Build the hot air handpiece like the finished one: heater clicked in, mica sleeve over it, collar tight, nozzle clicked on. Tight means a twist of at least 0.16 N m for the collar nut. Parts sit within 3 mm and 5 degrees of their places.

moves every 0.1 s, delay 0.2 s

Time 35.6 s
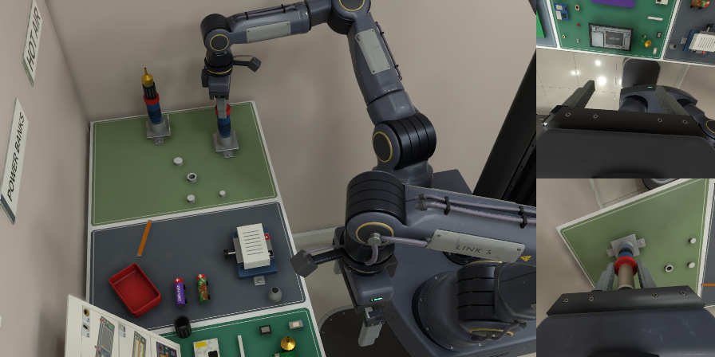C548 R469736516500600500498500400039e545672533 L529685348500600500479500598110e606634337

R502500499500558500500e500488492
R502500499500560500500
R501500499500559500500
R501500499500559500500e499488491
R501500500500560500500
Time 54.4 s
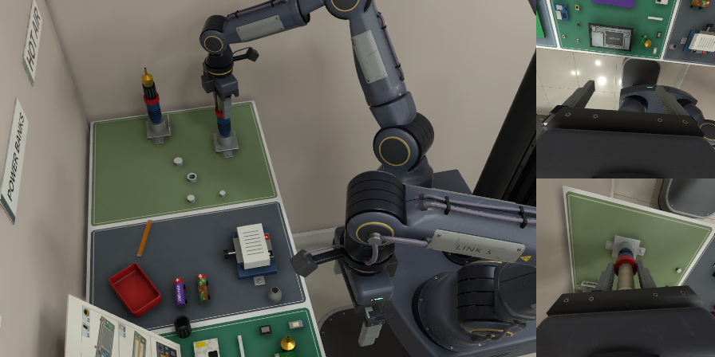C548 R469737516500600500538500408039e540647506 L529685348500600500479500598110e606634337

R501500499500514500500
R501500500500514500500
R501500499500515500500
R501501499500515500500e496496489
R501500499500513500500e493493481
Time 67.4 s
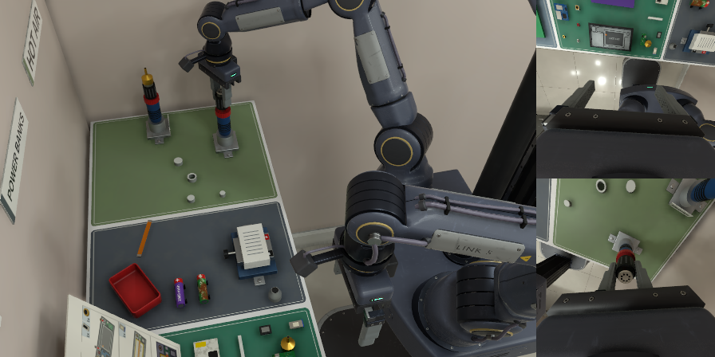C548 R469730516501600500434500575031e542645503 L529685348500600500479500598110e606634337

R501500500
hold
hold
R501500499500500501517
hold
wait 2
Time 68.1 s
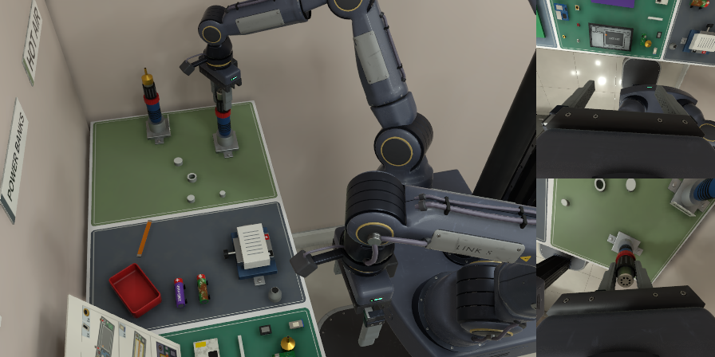C548 R469731516500600500434500575031e542645503 L529685348500600500479500598110e606634337

hold
R501499500
R501495500
R501485500
R501475499
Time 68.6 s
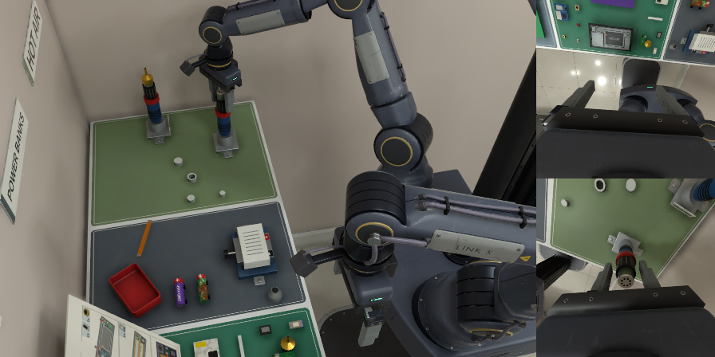C548 R469731516500600500434500575048e542645503 L529685348500600500479500598110e606634337

R501469499
R503467494
R507472480
R510481465500500500497
R513495453
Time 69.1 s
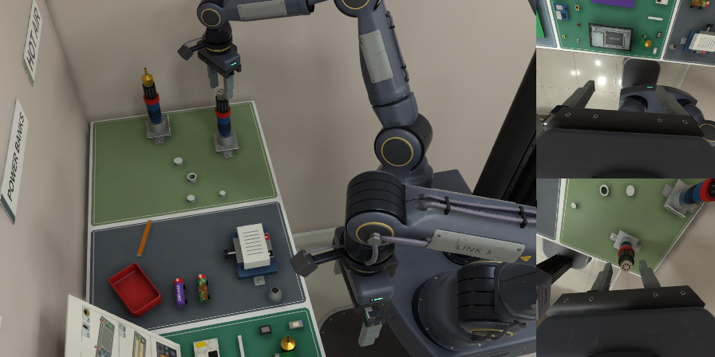C548 R469718515500600500434500575048e545643501 L529685348500600500479500598110e606634337

R515507448500500499495
R515512448
R515513449
R515512448
R515512448500500501497
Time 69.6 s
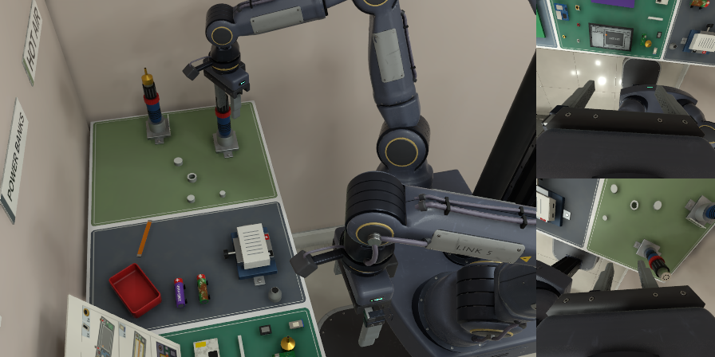C548 R475717490500600500434500575043e551638496 L529685348500600500479500598110e606634337

R515512448
R515512448499500500500
R515512449
R515513448499500500496
R515513447e478506491
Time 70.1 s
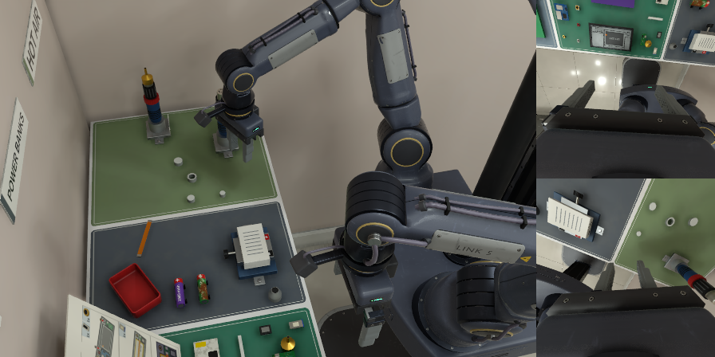C548 R484725459500600500434500575040e548637492 L529685348500600500479500598110e606634337

R515512448
R515512448
R515512449500500500497
R515512449
R515512449
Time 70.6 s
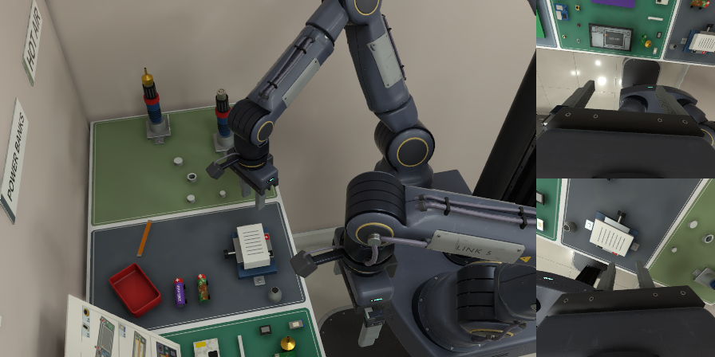C548 R490731433500600500434500575036e538640486 L529685348500600500479500598110e606634337

R514512449
R515513448499500500497
R514512449
R514512449
R515513448
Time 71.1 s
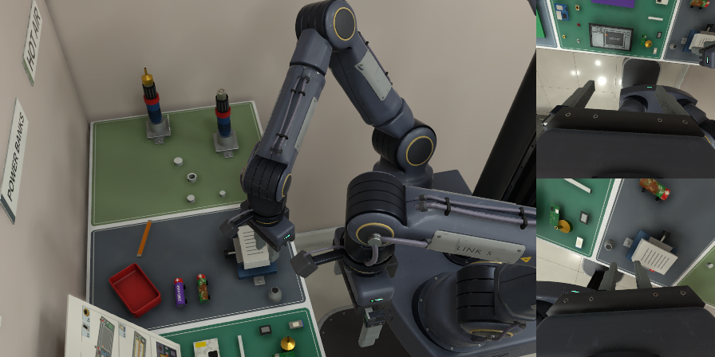C548 R498739404500600501434500575030e525644468 L529685348500600500479500598110e606634337

R515513449500500500496
R514512451e492518458
R513513455
R508516473
R504517488
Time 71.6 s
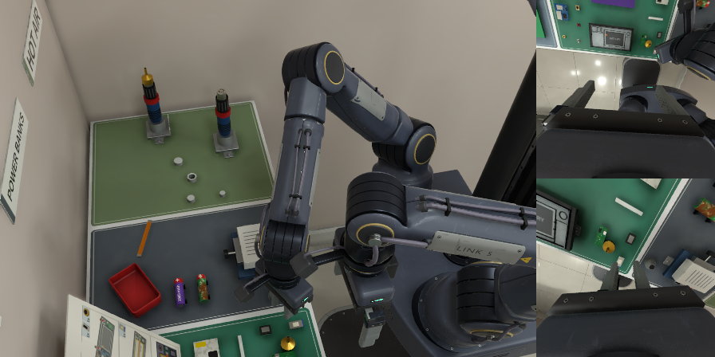C548 R506747373500600501434500575026e518654440 L529685348500600500479500598110e606634337

R502510497
hold
hold
hold
hold
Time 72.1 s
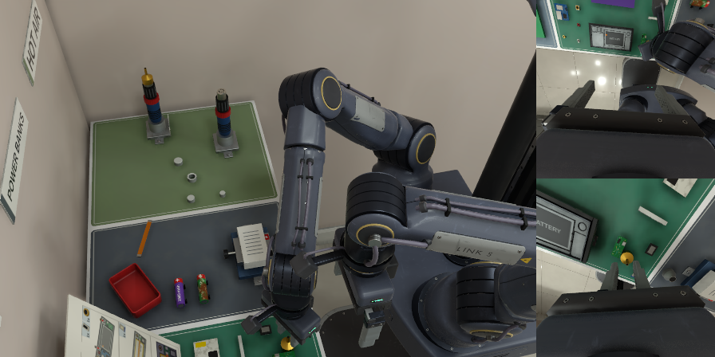C548 R508752367500600501434500575026e517657436 L529685348500600500479500598110e606634337

hold
R500499502
R500499503
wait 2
R501501501500500500497
R501507501
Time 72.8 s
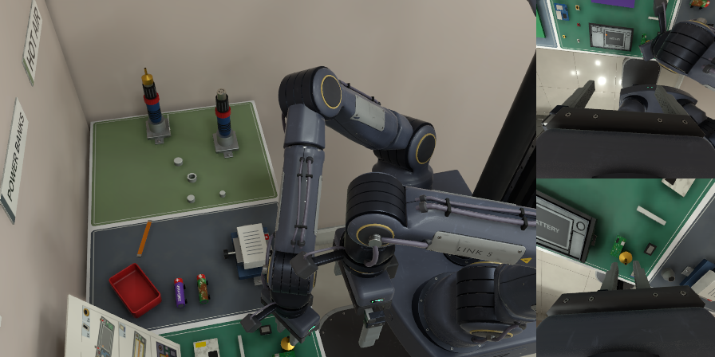C548 R507752368500600500434500575026e517657436 L529685348500600500479500598110e606634337

R501513502
R500516502
R500515501499500500495
R501508500
hold
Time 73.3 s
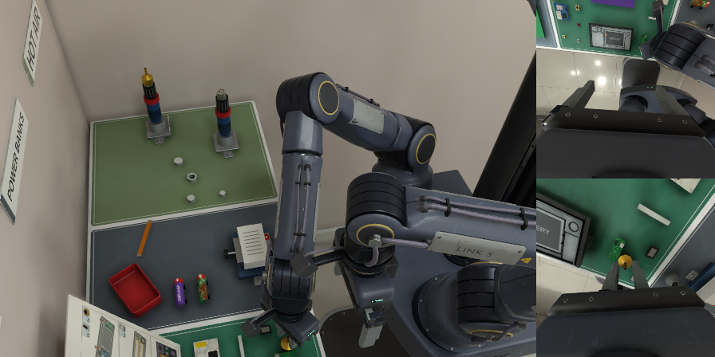C548 R507758368500600501434500575018e516659435 L529685348500600500479500598110e606634337

R501499501
R501499501500500500482
hold
hold
hold
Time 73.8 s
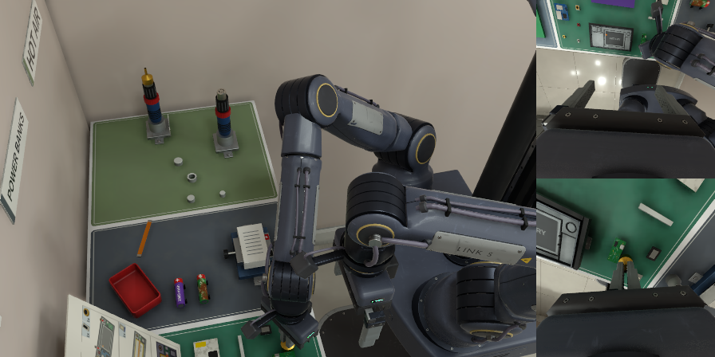C548 R507759368500600500434500575005e516659434 L529685348500600500479500598110e606634337

R501498501
R500489501
R500479504
R496473518
R492473533
R489477545e503483542
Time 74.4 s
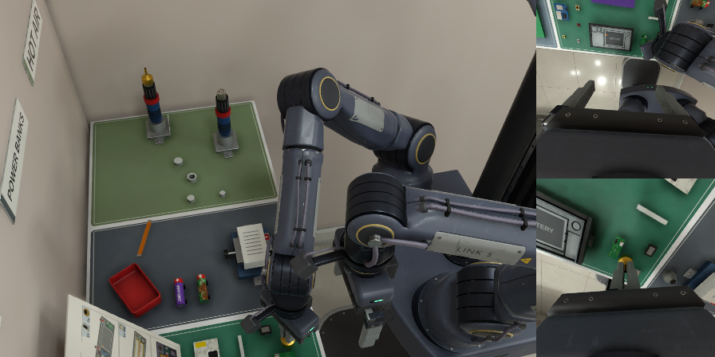C548 R507752371500600500434500575005e517655439 L529685347500600500479500598110e606634337

R487482551e504484545
R487484552e508485545
R488485551e512487542
R487484553e516488542
R487484552e518489539
